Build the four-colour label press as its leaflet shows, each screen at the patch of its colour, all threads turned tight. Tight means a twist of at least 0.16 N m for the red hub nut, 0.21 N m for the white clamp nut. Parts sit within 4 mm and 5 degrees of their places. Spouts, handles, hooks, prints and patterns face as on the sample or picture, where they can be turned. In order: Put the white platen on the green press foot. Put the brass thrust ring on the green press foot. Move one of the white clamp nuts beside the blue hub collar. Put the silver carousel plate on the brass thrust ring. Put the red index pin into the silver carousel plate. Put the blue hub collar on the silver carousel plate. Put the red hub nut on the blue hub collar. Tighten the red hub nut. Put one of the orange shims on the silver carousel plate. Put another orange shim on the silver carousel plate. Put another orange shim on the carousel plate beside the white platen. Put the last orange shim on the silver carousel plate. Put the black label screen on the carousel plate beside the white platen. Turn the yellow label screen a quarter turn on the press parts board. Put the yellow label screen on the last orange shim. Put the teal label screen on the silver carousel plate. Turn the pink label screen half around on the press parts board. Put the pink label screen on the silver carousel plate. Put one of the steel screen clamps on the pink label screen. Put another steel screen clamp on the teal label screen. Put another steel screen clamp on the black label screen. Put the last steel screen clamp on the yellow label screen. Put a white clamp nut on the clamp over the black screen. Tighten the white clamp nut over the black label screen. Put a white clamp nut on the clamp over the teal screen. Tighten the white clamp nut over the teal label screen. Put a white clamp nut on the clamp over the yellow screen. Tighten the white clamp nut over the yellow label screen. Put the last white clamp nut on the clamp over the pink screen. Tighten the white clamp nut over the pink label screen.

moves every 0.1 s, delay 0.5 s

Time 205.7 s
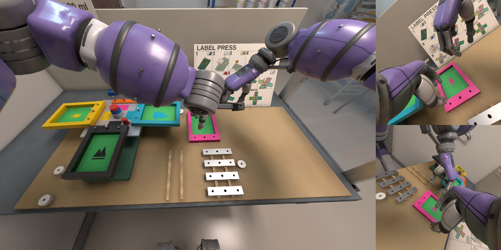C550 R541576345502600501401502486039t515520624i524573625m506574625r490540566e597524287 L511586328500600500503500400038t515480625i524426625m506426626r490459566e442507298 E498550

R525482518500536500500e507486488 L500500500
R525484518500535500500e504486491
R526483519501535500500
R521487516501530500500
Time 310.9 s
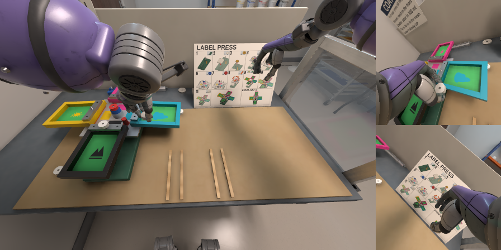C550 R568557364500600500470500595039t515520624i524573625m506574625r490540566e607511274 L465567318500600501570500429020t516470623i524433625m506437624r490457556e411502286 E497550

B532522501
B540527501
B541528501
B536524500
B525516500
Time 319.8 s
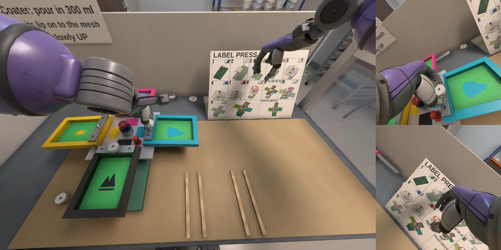C550 R568557364500600500470500595039t515520624i524573625m506574625r490540566e607510274 L466576319501600500532499405031t515476624i524430625m506430626r490459565e401503278 E498550

Lt500496500i500504500m500506499
Lm500505500
L500501500499515500500t500496500i500504500
L499501500499538500500t500495499i499501500m500502499r500500499e468505478
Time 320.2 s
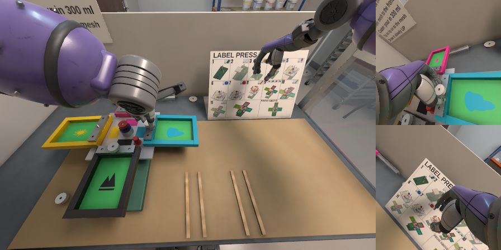C550 R568557365500600500470500595039t515520624i524573625m506574625r490540566e607511274 L466576319500600501558500419031t515476624i524430625m506430626r490459566e411501285 E498550

L498501500500553500500t501484496i499506498m500507497r500500497
L498500500500558499500t502475491i498512496m500512495e454511460
L499500500500555499500t502473490i498513496m500512495r500500497
L500500500501549499500i498515496m500513495r500500497e474507471
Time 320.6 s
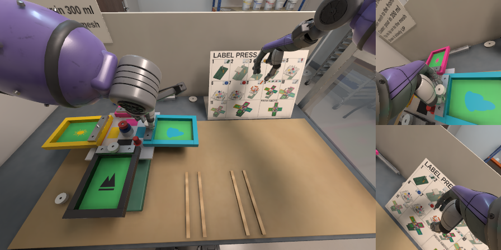C550 R568557364500600500470500595039t515520624i524573625m506574625r490540566e607511274 L466576319500600500556500417025t515474624i524433625m506433625r490459566e411501285 E498550

L500500500501544499500t501476491i498514496
L500499500500539499500t500478492i499513496m500512495r500500497
L500499501500536500500t500480494i499511497m500510497e493510495
L500499501501536500500t500483494i499510497m500509497r500499497e493524500
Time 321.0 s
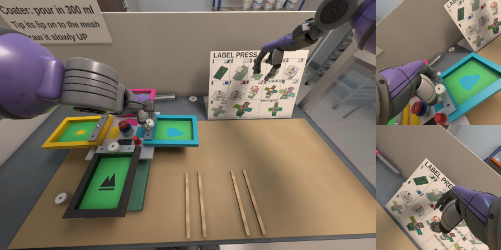C550 R568557364500600500470500595039t515520624i524573625m506574625r490540566e608510274 L466576319500600499485499401021t516470624i524434625m506435625r490459564e395504274 E498550

L500499501501537500500t500485495i498508498m500507497r500499497e495533505
Re500500500 L500500501500541500500t499486496i498506498m500506497e501537512
L500500501500545500500t499488497m499506498r500499498e509533519
L499500500500550500500t499486496i499508498m499507498
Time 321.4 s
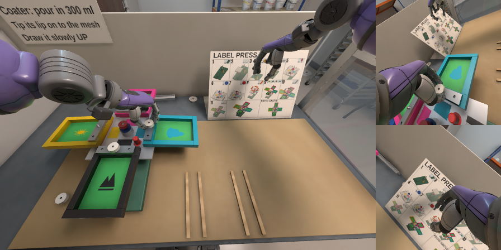C550 R568557365500600500470500595039t515520624i524573625m506574625r490540566e607511274 L465576319500600499431500428021t516471624i524434625m506435625r490459560e388506265 E498550

L499500500500556500500t499483495i499509498m500508497r500499499
L500500501500559500500e534506536
Re500502501 L500500501500560500500t499485495
L500499500500560501500e544496535
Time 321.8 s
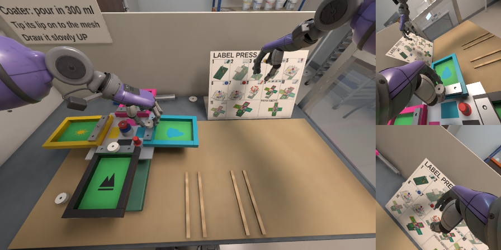C550 R568557365500600500470500595039t515520624i524573625m506574625r490540566e607510274 L465576319500600500403500476022t516471624i524434625m506435625r490458557e386518267 E497550

L500499500501559501500t500486496e543494530
L500499500501560501500
L500500500501560501500e540484520
L500499500500559501500e539465514
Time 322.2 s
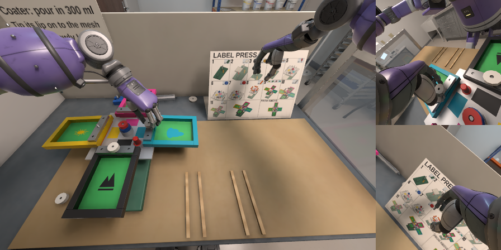C550 R568557365500600500470500595039t515520624i524573625m506574625r490540566e607511274 L465576320501600500415501553022t516470624i524433625m506434625r490457556e396525279 E497550

L500499500500557501500t501488497i499506499m500507498e532467508
L500499500500541500500t500495499i500503499m500503499
L499499500500515500500t500501500i500499500m500499500
L499500501500484500500i500499500
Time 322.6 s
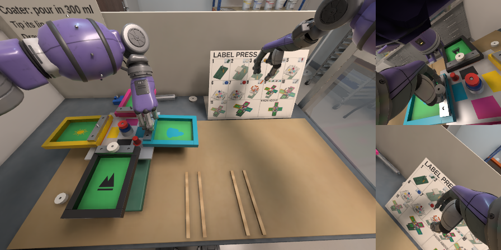C550 R568557364500600500470500595039t515520624i524573625m506574625r490540566e607511274 L466576319501600500485500599022t515471624i524434625m506434625r490457555e413524292 E497550

L499500501500458500500t500501500i500498500m500498500e484504495
L499500500500443500500t500502500i500497500m500498500
L499500500500441500500e467502486
L499500500500440499500i500499500
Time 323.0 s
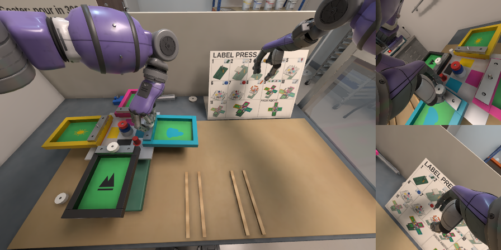C550 R568557364500600500470500595039t515520624i524573625m506574625r490540566e607511274 L466576319500600500550500587023t515472624i524434625m506434625r490457555e426513296 E497550

L500500500500440499500r500500501e457499476
L500500499500441499500
L500500499500441499500r500501502e458493465
L500500499500441499500
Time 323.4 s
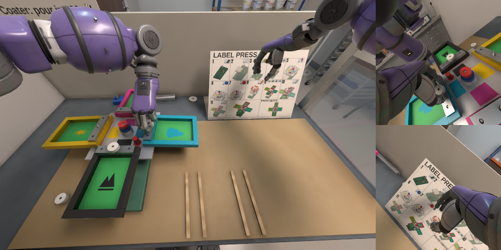C550 R568557364500600500470500595039t515520624i524573625m506574625r490540566e607511274 L465576320500600500492500600028t514474624i524431625m506431626r490457555e420515294 E497550

L500499499500441499500r500501503e467488463
L500499499500446499500r500501503
L501499499500455499500t501501500r500501503e487480476
L501500499500458499500i499500500
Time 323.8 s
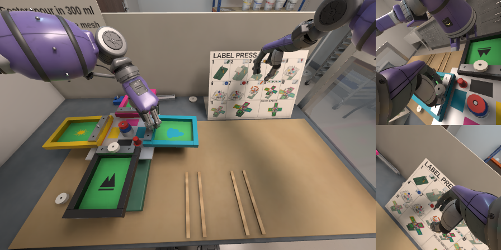C550 R568558365500600500470500595039t515520624i524573625m506574625r490540566e607511274 L465576320499600501420499559030t514475624i524430625m506430626r490457556e404515285 E497550

L501499499501462499500r500500502e499476486
L501499499500467499500r500500503e500486492
L500500499499469500500r500501504e498500497
L500501500499468500500e496513501
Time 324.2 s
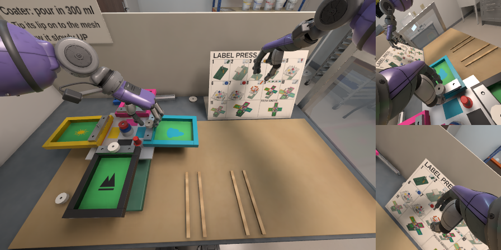C550 R568557365500600500470500595039t515520624i524573625m506574625r490540566e608511274 L465576320499600500401499484030t514475624i524430625m506430625r490459560e391510271 E497550

L500501501500462500500r500500502e497524507
L500500501501457500500e502524514
L500499501501451500500
L501499501500445500500
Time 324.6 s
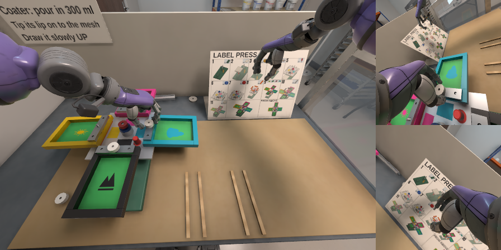C550 R568557365500600500470500595039t515520624i524573625m506574625r490540566e607511274 L465576319500600500423500436031t515476624i523430625m506430625r490459563e389501265 E497550

L502500501500442501500
L501500501500441501500e550487541
L501500500500454501500e542486529
L500499500500476501500
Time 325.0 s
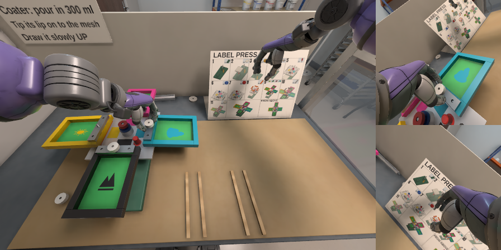C550 R568557364500600500470500595039t515520624i524573625m506574625r490540566e608511274 L465576319500600499469500405031t515476624i523430625m506430625r490460566e388509267 E497550

hold
hold
hold
Lt500496500i500505500m500505500
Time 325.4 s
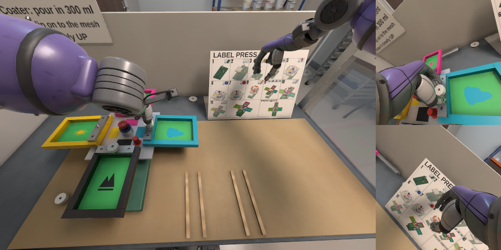C550 R568557364500600500470500595039t515520624i524573625m506574625r490540566e607511274 L466576319501600500548499412031t515476624i523430625m506430625r490460566e403507282 E498550

L500500500500504500500
L499501500500524500500t500496500i500504500
L499501500500545500500t500493498i500503499m500503498e462504472
L499501500500556500500t501483495i499507498m500507497r500500497
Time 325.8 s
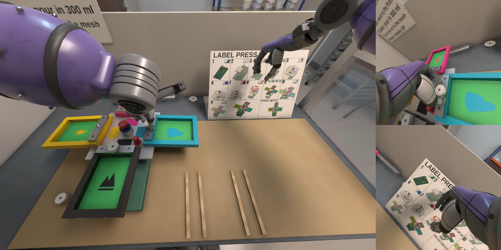C550 R568557364500600500470500595039t515520624i524573625m506574625r490540566e608511274 L466576319501600500558500419031t515476624i523430625m506430625r490460566e409505286 E498550

L499500500500558500500t501477492i499510497m499509496e456509459
L499500500501554499500r500500497
L499500500501548499500t500478493i498511496m500511496r500500497e478501472
L499500501500545499500t500479493
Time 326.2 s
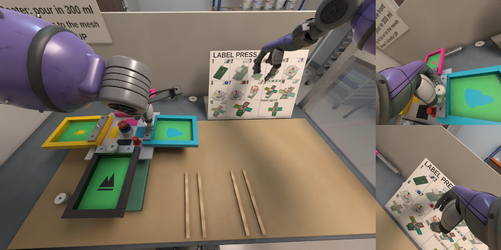C550 R568557364500600500470500595039t515520624i524573625m506574625r490540566e607511274 L466576319500600500538499408025t516474625i524434626m506434626r490460566e406505284 E497550

L499500501500540500500t500480494r500500497
L499499501500538499500t500481494i499511497m500510496r500499497e495511497
L499499501500536499500t500482495i499510498m500509497e495525502
L499499501500540499500t499483495r500499498e498537509
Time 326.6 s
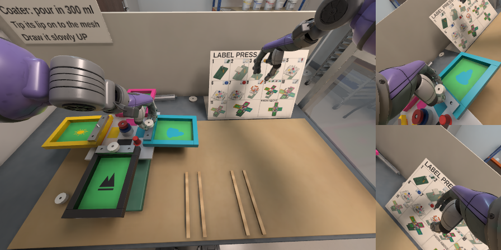C550 R568557364500600500470500595039t515520624i524573625m506574625r490540566e607511274 L466576319500600500462500408021t516471624i524435625m505435625r490460562e390509269 E497550

L499500501500544500500t499484495i498509497m499508497r500499498e505537515
L499500501500549500500t499487496i498508497m499507497
L499500501500553499500t498489497i499507498r500499499
L500500501500557499500t498488497i499509498m500508497
